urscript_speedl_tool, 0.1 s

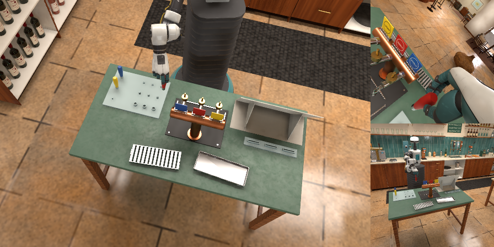R -29 1214 858, -1 100 -3, 13 -2 -99, 18, tips 14 29 124, 23 62 126, 6 62 125, -10 43 56, -22 42 51. Base. Camera 1552, 5 89 45, 100 -6 0

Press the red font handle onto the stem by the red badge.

speedl(in_tool([0.204, 0.092, -0.103, 0.02, 0.09, -0.28]), a=5)
rq_move(246)
set_thumb([0.000, 0.000, 0.000])
set_index([0.000, 0.000, 0.000])
set_middle([0.000, 0.000, 0.000])
set_ring([0.000, 0.000, 0.000])
set_little([0.000, 0.000, 0.000])
set_base([0.000, 0.000, 0.00])
